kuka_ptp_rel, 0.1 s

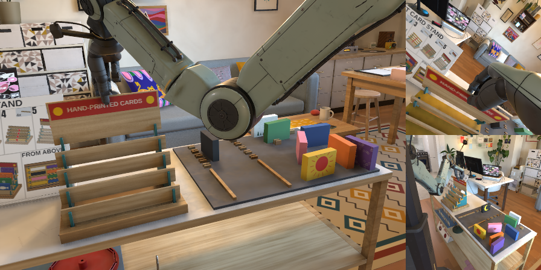R joints 14 37 95 -26 -101 31, 705 -236 284, 1 -3 -100, 53 -84 3, 0, tips 19 46 149, 30 65 150, 8 66 150, -13 51 67. Torso joints 674. Base. Camera 277 491 469, 21 -91 -35, -98 -22 -4

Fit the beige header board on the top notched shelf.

PTP_REL {A1 -0.09, A2 -0.08, A3 -0.11, A4 -0.04, A5 0.14, A6 0.14}
GRIP(0.0)
